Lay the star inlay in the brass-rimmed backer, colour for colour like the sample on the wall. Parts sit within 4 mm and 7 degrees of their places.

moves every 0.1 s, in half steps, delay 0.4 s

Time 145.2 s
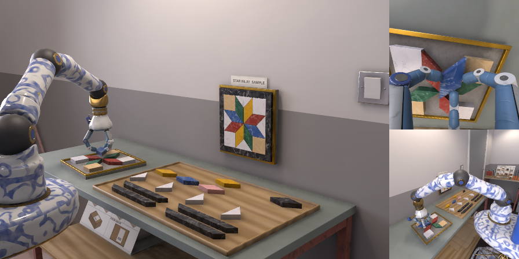C512 R404611664501600498597500526039t500469633i521513632m478513632e380518593

R498518500500502502500
R500516498
R501508496
R501504494e492500500
R501502494
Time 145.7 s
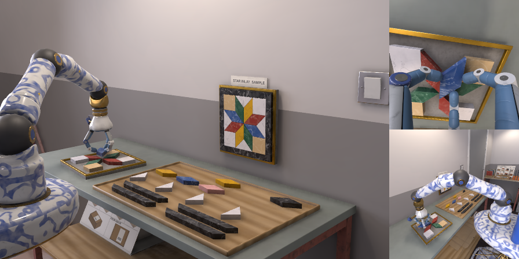C512 R404613664500600498597501526039t500469633i521513632m478513632e380519594

R503502497
hold
hold
hold
Rt500503499i500498500m501498500
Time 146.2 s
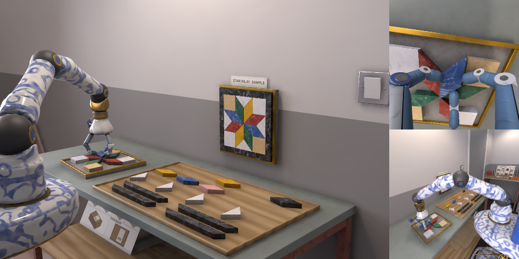C512 R404614663500600498597501525039t500469633i521513632m478513632e380519594

Rt500501500i499500500m501500500
Rt500499501i501501500m499501500
Rt500498503i502501500m498501500
Rt500498502i505503500m495503501
Rt500499500i506503501m495503501
Rt500501498
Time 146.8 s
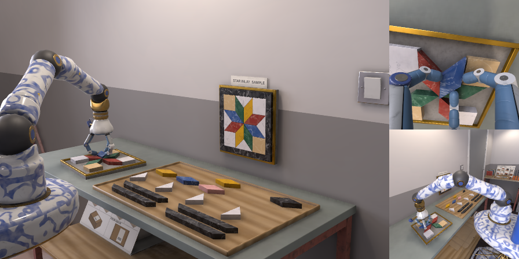C512 R405614663500600498597501525039t500469633i521513632m478513632e380519594

hold
R500496498
R500488498
R500478500
R500470500
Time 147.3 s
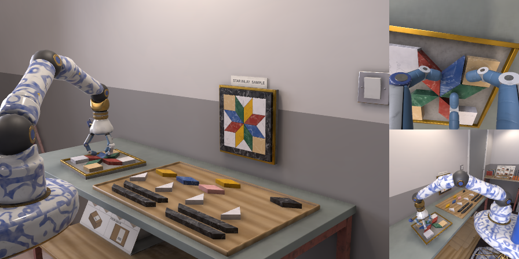C512 R405614663500600498597501525048t500468634i528516633m473516633e380519594

R513470489500496500500t500499501i501500501m499500501
R538478470500488500500
R565488450500482500500
R585492434500476500500
R596496424500472500500
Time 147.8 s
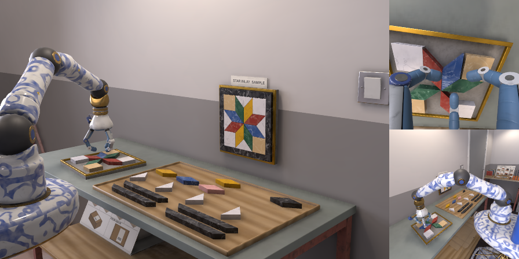C512 R406608662500600498596501526049t500468634i528516633m472516633e380515592

R599498420500470500500
R598502422498470500500
R598504422499472498500
R598508422500472500500
R598510422500472500500
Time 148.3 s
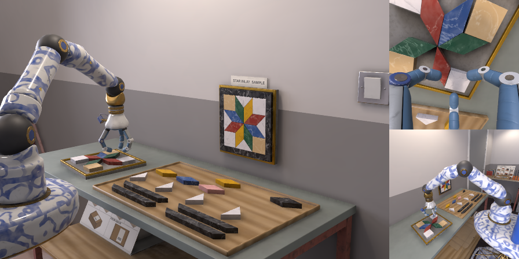C512 R425607646499600499589501546050t500467634i529516634m471516634e389507585

R600514423498472500500
R598516422498470500500
R588518430500474498500e550508479
R570520445500480498500
R543516465500486500500
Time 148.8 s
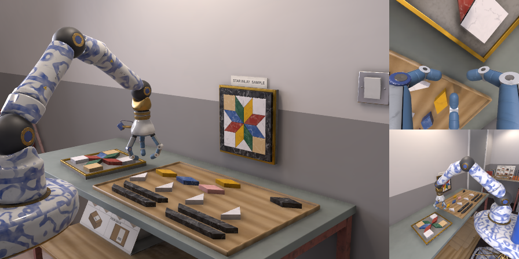C512 R455609622499600499571502570050t500467634i529516634m471516634e408502575

R518506486
hold
R500498500
hold
hold
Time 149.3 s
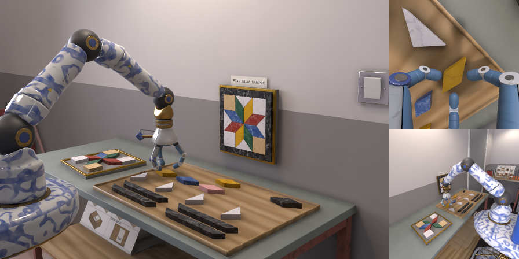C512 R471614610499600499558501581050t500467634i529516634m471516634e418504571

R500512500
R500524500
R500522500
R500514500
hold
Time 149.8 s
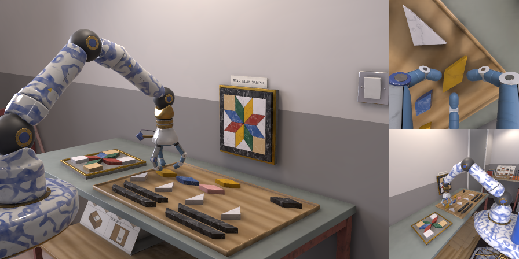C512 R471614610499600499559501581050t500467634i529516634m471516634e418505571

hold
Rt500503498i497499499m502499499
Rt500505498i495498499m504498499
Rm504498499
Ri496498500m504498500
Rt500496501i500499500
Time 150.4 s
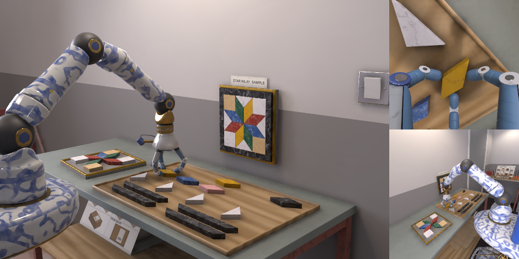C512 R471618610499600499559501581050t500467634i529516634m471516634e419506572

Rt500498500i497498498m503498498
Rt500501499i495497497m504497497
hold
R500500500t500504498i495497498m504497498
hold
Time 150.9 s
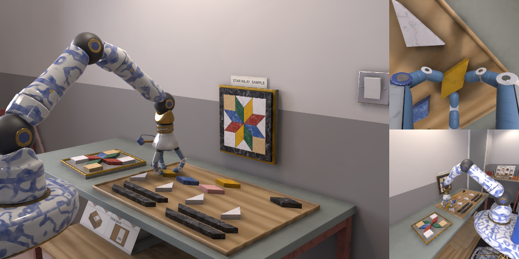C512 R471618610499600499559501581042t500469633i525514633m476514633e419506572

hold
R500496500i497496498
R500490500
R500480500
R500470500
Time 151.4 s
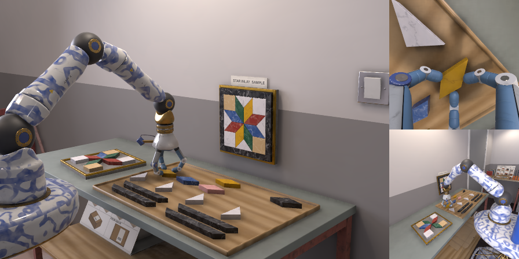C512 R471618610499600499559501581039t500469632i522514632m478513632e419506572

R500462500
R500460498
R500474498
R500490500
hold
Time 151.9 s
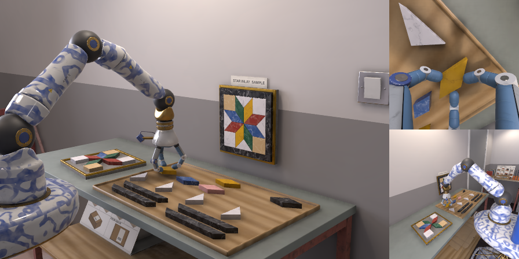C512 R471613610499600499559501581039t500469632i522513632m478513632e418503570

hold
R480496516498490500500
R457490535498480500500
R438490553500472500500
R428492561500464500500
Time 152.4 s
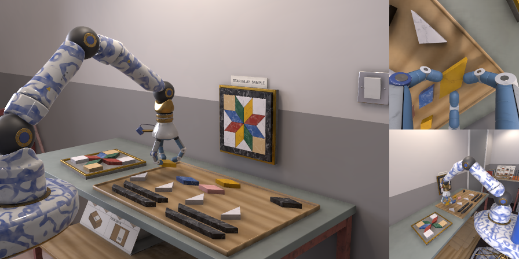C512 R471608610499600499559501581039t500469632i522513632m478513632e417502569

R423496564500462500500
R421498566500462500500
R421500566500462502500
R421502566500462502500
R423506566500462500500
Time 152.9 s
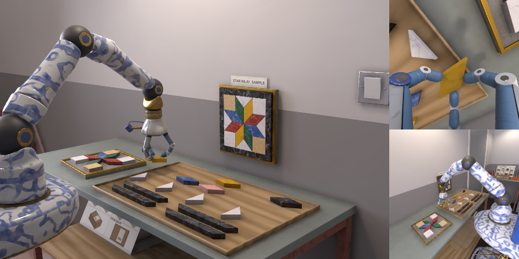C512 R457606622500600498537502593039t500469632i522513632m478513632e409501573

R423506566500462500500
R423508566500462500500e469526534
R426510563502464500500e469528534
R436514553502470500500
R454514539500476500500
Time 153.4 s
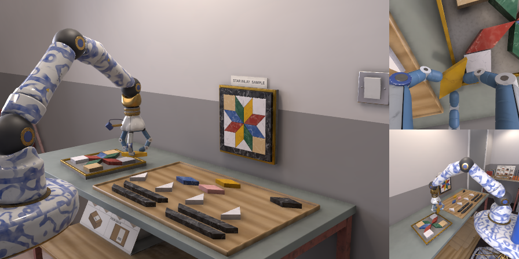C512 R435607640500600497501503600039t500469632i522513632m478513632e402505580

R477506519
R492500506t500504498i497495498m502497499
R500498500501500502500
hold
hold
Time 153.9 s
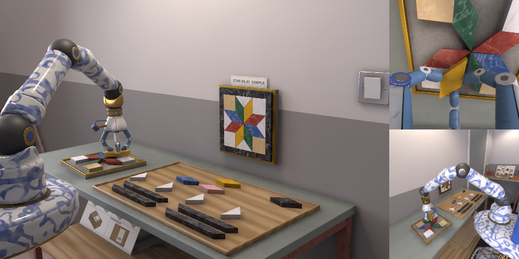C512 R419611654501600497473503596039t500469632i522513632m478513632e396511587

R500510500
R500518500
R500516498
R499510498
R496506499
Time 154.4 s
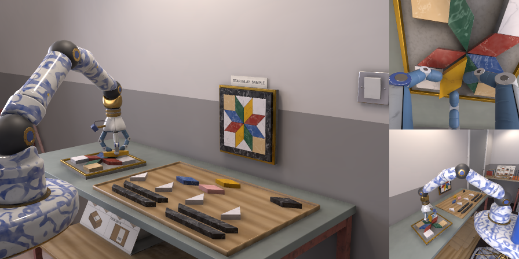C512 R419611655500600498473502596039t500469632i522513632m478513632e397512587

R494504499
hold
hold
hold
Ri498497498m501498499
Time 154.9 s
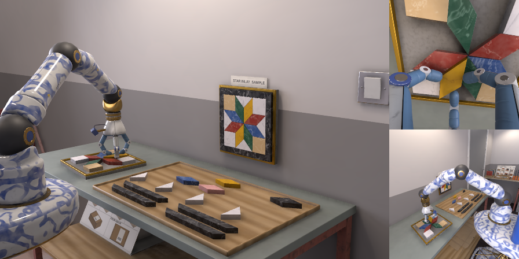C512 R418615655500600498473502596039t500469632i522513632m478513632e397513588

Rt500501500i499499500m500499500
Rt500499501i501500500m499500500
Ri501501500m499501500
Rt500498502i504502500m496502500
Rt500499501i506503502m494504502
Ri505503502
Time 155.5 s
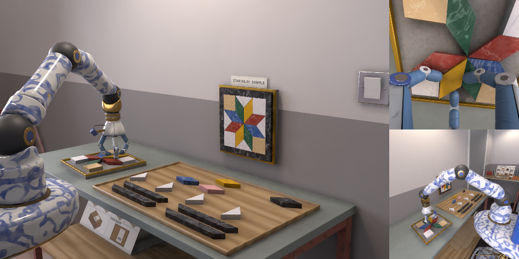C512 R418615654500600498473502596039t500468633i522513632m478513632e397513588

hold
R500498500
R500492500
R500484500
R500474500
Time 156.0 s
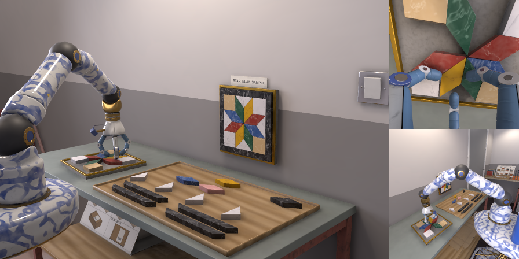C512 R418615654500600498473502596049t500467634i528516634m472516634e397513588

R505468497
R525476481500506500500
R549486464500514500500
R571490449500518500500
R586492438500522500500
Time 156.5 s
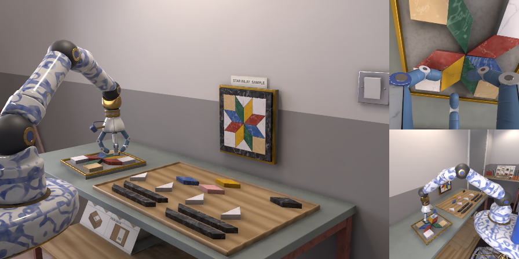C512 R418610654500600498473502596050t500467634i528516634m472516634e397511587

R594496434500524500500
R596498432500524500500
R596500432500524500500
R596500434500524498500
R594500434499524498500
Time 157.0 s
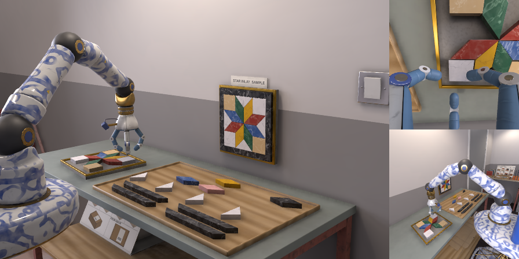C512 R438607640500600498491502600050t500467634i528516634m472517634e405505579

R592500433498524500500
R594502434500524500500
R596504432500524500500
R594506432500524500500e541518485
R594506434500524498500e542520485
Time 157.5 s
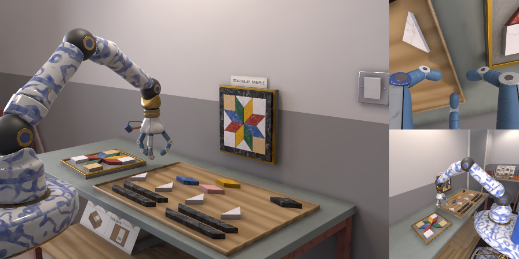C512 R464607622500600498514502599050t500467634i528516634m472517634e416504571

R594506434500524498500e548524480
R594508432500524498500
R594510434500524498500
R594510434500524498500
R594512434500524500500
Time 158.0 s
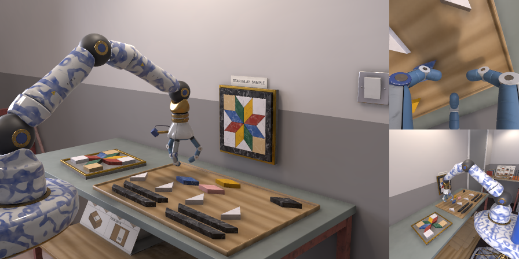C512 R490608603499600499536501593050t500467634i528516634m472517634e429509566

R591512435500522500500
R576514446500520498500
R557514460500514498500
R530508478500508498500
hold
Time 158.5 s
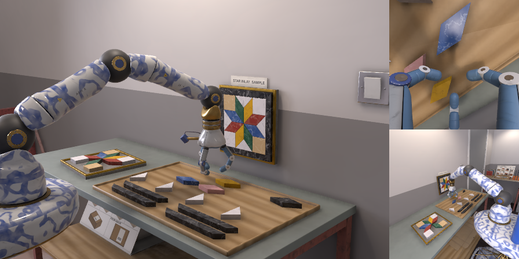C512 R513611587499600499555502584050t500467634i528516634m472517634e441519560

hold
R500498502
hold
R500502500
R500512500
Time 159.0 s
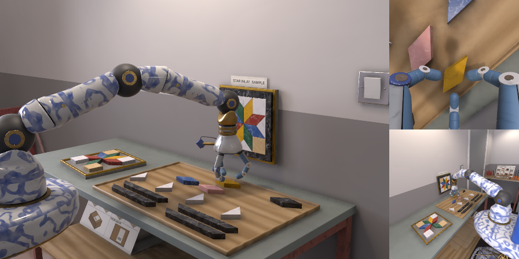C512 R523613580500600499562501578050t500467634i528516634m472517634e449529556

R500522500
R500520500
R500514500
hold
hold
Rt500503499i498499499m502499499
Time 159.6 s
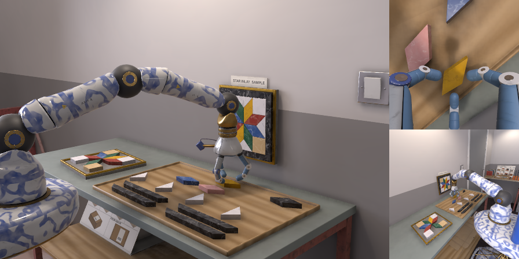C512 R523617580500600499562501578050t500467634i528516634m472517634e450530556

Rt500506499i496498499m504497499
Rt500505499
Rt500502499i496498499m504497499
Rt500497500i498499499m501499499
Rt500499500i496497498m504498498
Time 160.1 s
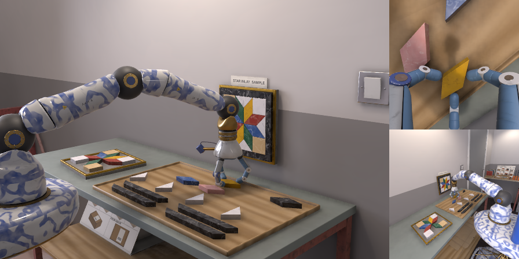C512 R524618580500600499562501578047t500469634i528516634m473516633e450531556

Rt500502499i495496497m505497497
hold
Rt500504498i495497498m504497499
hold
Rt500504497i496497498
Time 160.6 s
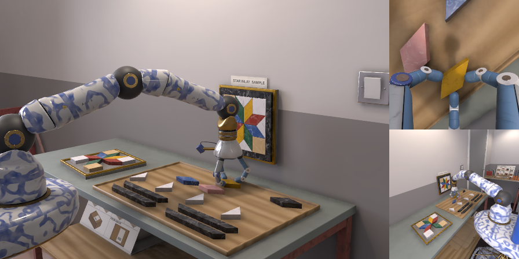C512 R524618580500600499562501578041t500469633i524514632m477514632e450531556

R500496500m503497498
R500490500
R500480500
R500472500
R500462500
R500458500
